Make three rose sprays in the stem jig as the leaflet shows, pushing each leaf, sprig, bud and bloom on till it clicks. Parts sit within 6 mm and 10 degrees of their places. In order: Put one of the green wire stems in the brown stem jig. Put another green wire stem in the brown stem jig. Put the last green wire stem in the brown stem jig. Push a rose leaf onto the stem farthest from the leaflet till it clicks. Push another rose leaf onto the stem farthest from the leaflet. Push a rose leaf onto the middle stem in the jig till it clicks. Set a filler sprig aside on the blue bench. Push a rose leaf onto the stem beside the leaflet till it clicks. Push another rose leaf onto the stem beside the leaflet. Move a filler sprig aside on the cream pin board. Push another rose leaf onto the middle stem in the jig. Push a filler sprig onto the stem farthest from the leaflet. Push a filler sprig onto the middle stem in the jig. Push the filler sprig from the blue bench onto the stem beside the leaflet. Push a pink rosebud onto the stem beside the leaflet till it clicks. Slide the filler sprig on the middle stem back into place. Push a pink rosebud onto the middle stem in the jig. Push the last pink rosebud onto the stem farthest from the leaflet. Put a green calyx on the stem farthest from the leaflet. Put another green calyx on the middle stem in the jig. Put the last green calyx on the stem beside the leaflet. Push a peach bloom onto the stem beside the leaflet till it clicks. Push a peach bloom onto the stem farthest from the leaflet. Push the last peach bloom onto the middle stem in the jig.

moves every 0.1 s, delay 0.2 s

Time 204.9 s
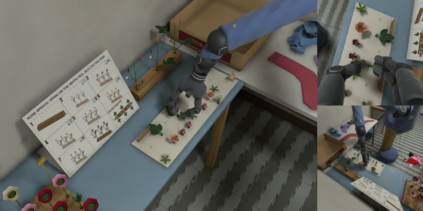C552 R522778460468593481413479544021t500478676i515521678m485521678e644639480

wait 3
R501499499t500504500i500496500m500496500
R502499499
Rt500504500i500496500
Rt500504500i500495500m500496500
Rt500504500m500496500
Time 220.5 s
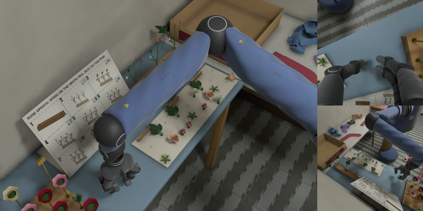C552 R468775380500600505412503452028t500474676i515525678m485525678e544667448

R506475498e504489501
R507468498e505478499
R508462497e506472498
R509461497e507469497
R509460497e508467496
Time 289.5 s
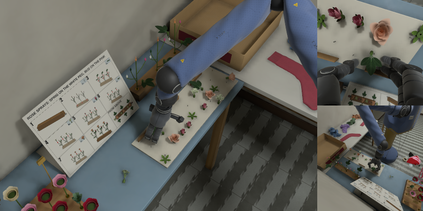C552 R498785444485598512461505408063t500457677i515545678m485541678e594643473

hold
R501498500499500501500i500495500
Ri500493499
hold
R502498499
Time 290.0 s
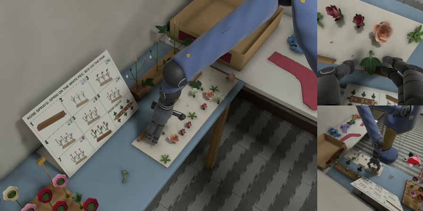C552 R498785444483598508461500408063t500457677i515544679m485541678e598640473

hold
Rt500505500i500495500m500495500
hold
Rt500505500i500495500m500495500
Rt500504500i500495500m500495500
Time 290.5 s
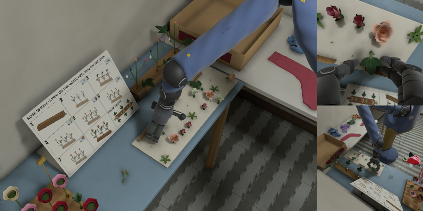C552 R499785444482598508461500408055t500461677i515539678m485538678e598640473

Rt500502500i500499500m500498500
Rt500503500i500498500m500498500
Rt500503499m500498499
Ri500498499
Ri500497500
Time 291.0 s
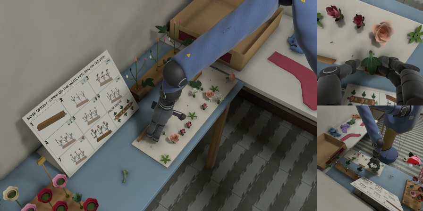C552 R499785444483598508461500408049t500464677i515537678m485534678e598640473

Rm500499500
Ri500497500
hold
hold
hold
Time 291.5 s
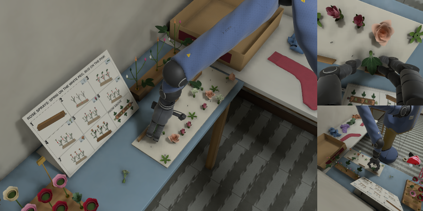C552 R499785444483598508461500408047t500465676i515536678m485533678e598640473

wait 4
R501498501500497500500
R501498502500493500500
R500497504500489500500
R500497505500485500500
R501498505500483500500
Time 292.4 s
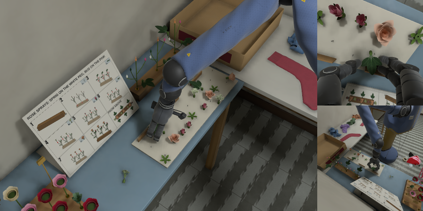C552 R498785445482598506470500405047t500465676i515536678m485533678e599639473

R501498505499483501500
R501498504499486501500
R501498503500490500500t500501500
hold
R501499500500499500500
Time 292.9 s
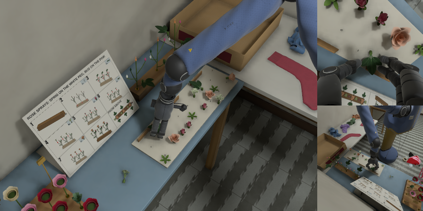C552 R498785448481598501495500400047t500465676i515536678m485533678e600636472

hold
hold
hold
Ri500499500
Rt500499500i500501500
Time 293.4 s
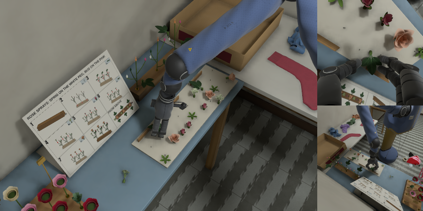C552 R498785448481598501497500400047t500465676i515536678m485533678e600636472

Rt500498500i500502500m500502500
Rt500497500i500503500m500503500
Rt500496500i500504500m500505500
Rt500494500i500505500m500507500
hold
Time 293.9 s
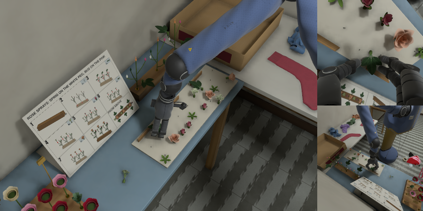C552 R498785448481598501497500400052t500462676i515538678m485535678e600636472

Ri500502500
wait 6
R501497499m500501501
R501495499
R501492499m500501500
R501488500
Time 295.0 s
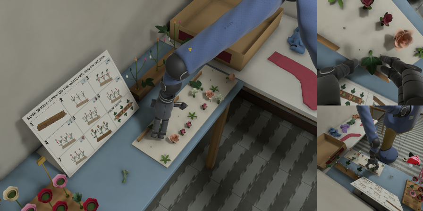C552 R498785448481598501497500400061t500458676i515541678m485541678e600635472

R501483500
R501478499
R501477499
R501482499
R501489499
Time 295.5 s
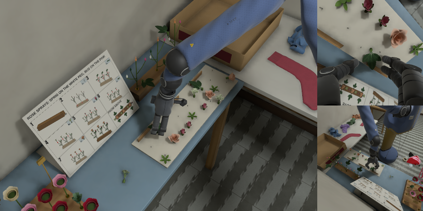C552 R498776448481598501497500400062t500458676i515541678m485542678e603630471

hold
R501497500
hold
hold
hold
